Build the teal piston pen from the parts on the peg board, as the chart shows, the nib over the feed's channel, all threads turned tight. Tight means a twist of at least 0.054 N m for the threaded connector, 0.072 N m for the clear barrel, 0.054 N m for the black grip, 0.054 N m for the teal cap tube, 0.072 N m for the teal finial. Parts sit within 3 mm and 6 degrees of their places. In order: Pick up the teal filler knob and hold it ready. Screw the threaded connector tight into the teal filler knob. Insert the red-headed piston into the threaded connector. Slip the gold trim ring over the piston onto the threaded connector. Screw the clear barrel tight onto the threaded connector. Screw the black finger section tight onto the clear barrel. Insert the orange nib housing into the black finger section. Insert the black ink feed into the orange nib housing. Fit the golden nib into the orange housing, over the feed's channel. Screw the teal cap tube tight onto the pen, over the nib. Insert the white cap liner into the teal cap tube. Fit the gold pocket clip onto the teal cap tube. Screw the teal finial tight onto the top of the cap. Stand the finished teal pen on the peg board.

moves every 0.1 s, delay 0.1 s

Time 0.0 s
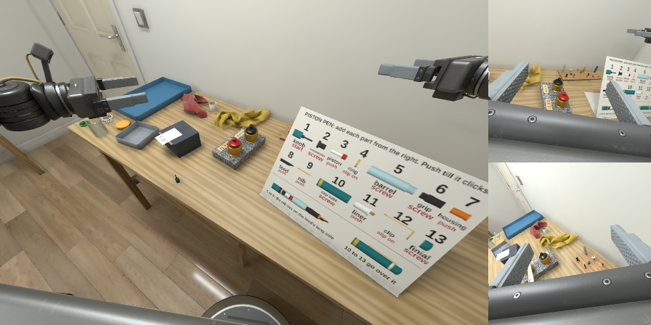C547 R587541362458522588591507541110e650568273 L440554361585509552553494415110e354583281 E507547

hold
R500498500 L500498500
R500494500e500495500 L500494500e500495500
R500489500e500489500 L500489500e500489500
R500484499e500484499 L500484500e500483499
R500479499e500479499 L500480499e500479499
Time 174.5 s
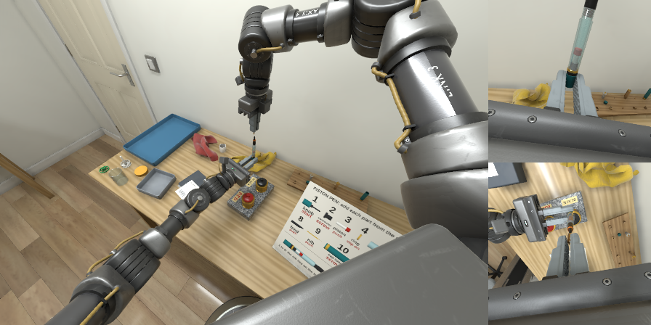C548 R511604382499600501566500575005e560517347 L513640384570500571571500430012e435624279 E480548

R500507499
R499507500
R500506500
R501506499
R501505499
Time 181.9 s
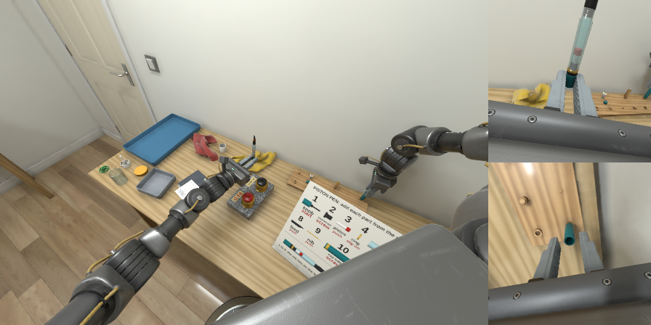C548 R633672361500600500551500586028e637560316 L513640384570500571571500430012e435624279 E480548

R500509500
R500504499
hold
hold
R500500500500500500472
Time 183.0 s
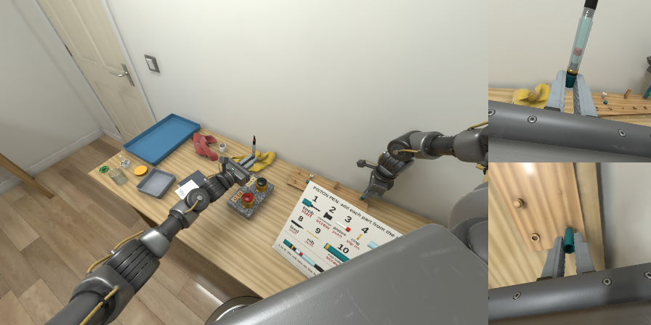C548 R633676361500600500551500586014e635562318 L513640384570500571571500430012e435624279 E480548

R499472500
R497458501
R493452501500499500500
R480455505499494500500
R466462509499488500500
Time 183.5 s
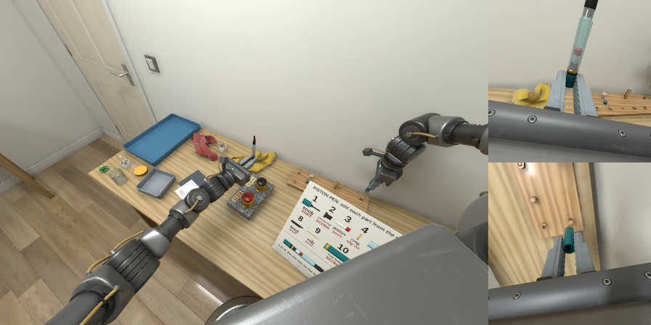C548 R629656363500600501548500588014e640556311 L513640384570500571571501430012e435624280 E480548

R457467513499486500500
R455469514499486500500
R455470513500486500500
R456470512500485500500
R455470512500485500500
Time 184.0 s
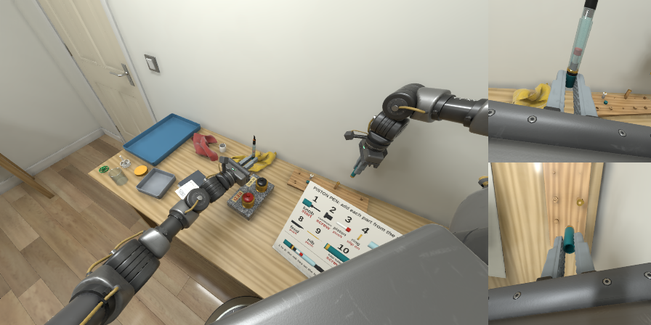C548 R608640368500600500526500597014e636551317 L513640384570500571571500430012e435624279 E480548

R456471513500486500500e478481523
R455471513499486500500e474474524
R455470513499486500500e470472524
R455470513500486500500e469474522
R455470512500486500500e468471519
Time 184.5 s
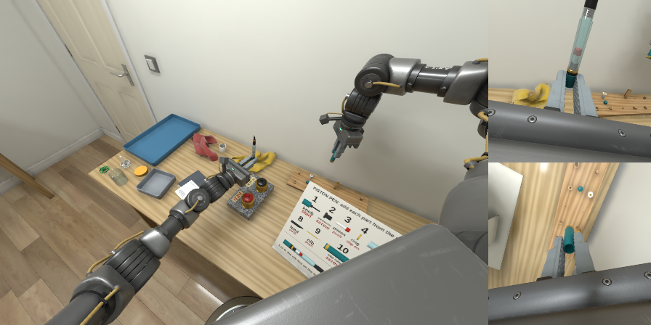C548 R582624376500600500497500600014e620538332 L513640384570500571571500430012e435624279 E480548

R456470512500485500500e465472518
R455470512500485500500e465476516
R455472510500486500500e463475514
R453473508500486501500e461472511
R452474505500487500500e460475509
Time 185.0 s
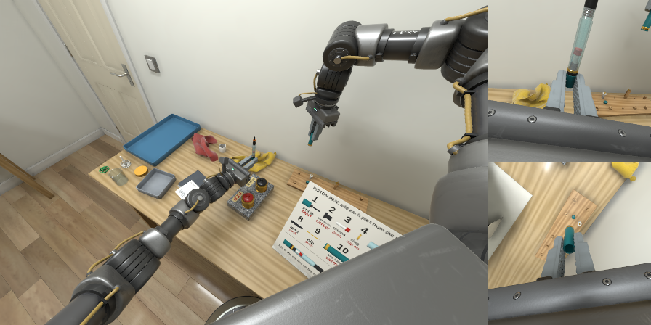C548 R558608382500600500471500596014e600523340 L513640384570500571571500430012e435624279 E480548

R451476501500487500500e460481509
R450479500500487500500
R448483499500486501500
R447486499500486501500e455485504
R448487499500486500500e451482500
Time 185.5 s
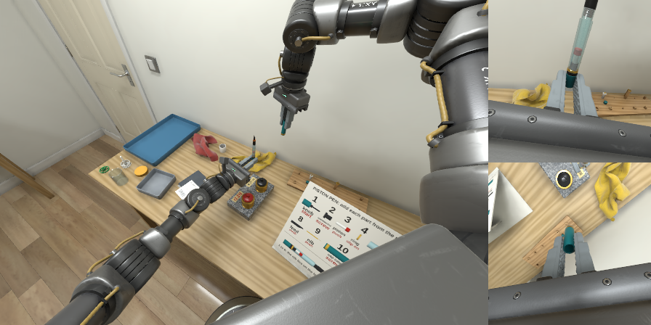C548 R531598382500600500448500585014e577514344 L513640384570500571571500430012e435624279 E480548

R449488499500486500500e452486499
R453492498500487500500
R469503499500489500500
R485513500500492501500
R497512501500496501500
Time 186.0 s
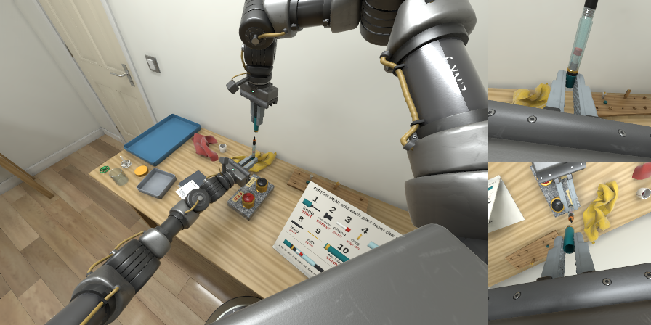C548 R511597382501600500431501572014e559512345 L513640384570500571571500430012e436624279 E480548

hold
hold
hold
hold
hold
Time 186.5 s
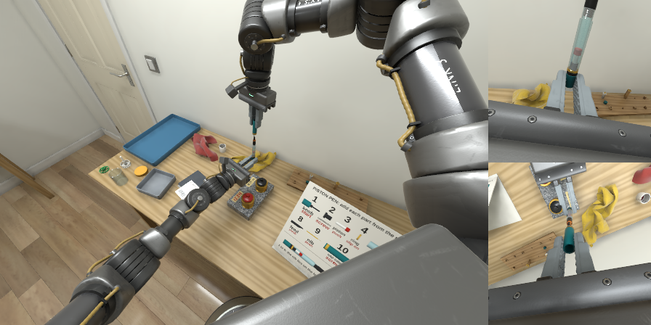C548 R511598382500600500430500571014e559513345 L513640384570500571571500430012e435624279 E480548

R501503500501500500500
R501505499
R501508499
R500510499
R499511500
